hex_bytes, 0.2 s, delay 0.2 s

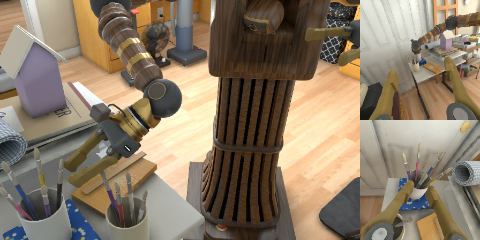R -191 450 469, -77 51 -39, -45 0 89, 29. L 319 305 707, -94 7 -33, -33 -8 94, 100. Camera 1348, 0 58 81, 100 0 0

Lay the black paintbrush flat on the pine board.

7F57FA83C800800800B6A800800800800800800000
